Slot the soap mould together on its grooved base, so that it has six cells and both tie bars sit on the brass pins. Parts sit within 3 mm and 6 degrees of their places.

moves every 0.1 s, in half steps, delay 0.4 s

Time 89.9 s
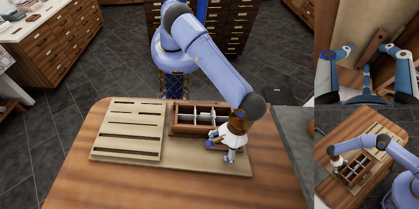C551 R550644310501600501514499599063t500462647i535520647m465521647e509551374

Rt500504500m500499500
Rt500506500i499499499m500498500
Rt500506499m500497500
Rt500506498m501496500
Rt500505496i499497498m501495499
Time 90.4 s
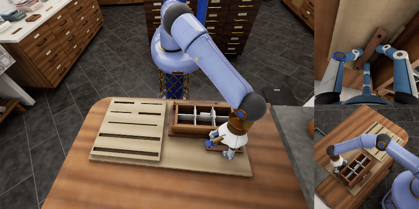C551 R550644310501600501514499599042t500482647i530517647m471518647e509551374

Rt500504496i499496499m502494499
R500498500t500502495i499494499m502494498
R500492500i500493500m502494498
R500480500
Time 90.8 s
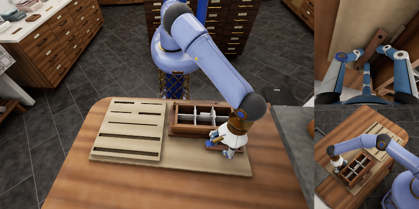C551 R550644310501600501514499599041t500484647i529518646m470518647e509551374

R500456500
R502434502500502500500e493468512
R504422508500512500500e493460514
R509422515500524500500
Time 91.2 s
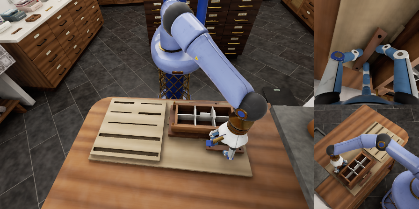C551 R550643310501600501514499599041t500481645i530515646m471515646e509551374

R520444529500550500500
R529468546500576500500
R535486556500592500500
R538494560500600500500
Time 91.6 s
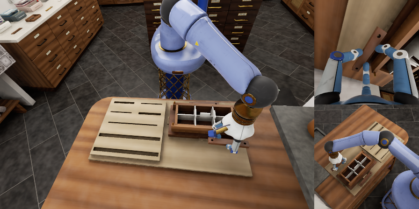C551 R551628311501600500520500598041t500481645i530515646m471515646e508544376

R540498563502606498500
R540500563502606498500
R535500558502596500500
R529498550502582500500
